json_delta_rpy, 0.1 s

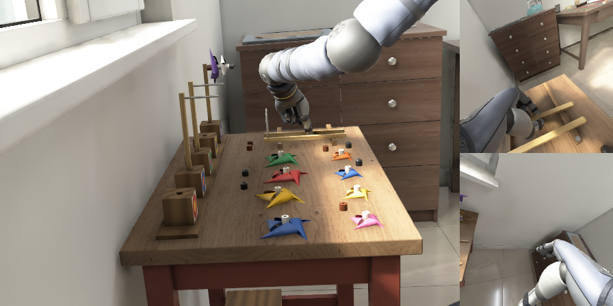R 545 -226 419, 0 0 -100, 100 0 0, 96, tips 15 -12 123, 21 106 124, 4 106 125, -13 107 122, -28 104 102. L 546 93 22, -25 -19 -95, -59 80 0, 0, tips 15 -37 124, 17 -57 125, 7 -44 71, -10 -40 63, -21 -39 57. Base. Camera -214 1243 393, 64 -71 -29, -76 -65 -8

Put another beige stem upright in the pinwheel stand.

{"left": {"grip": 0.01, "ring": {"ring_x": 0.0, "ring_y": 0.1, "ring_z": -1.5}}}
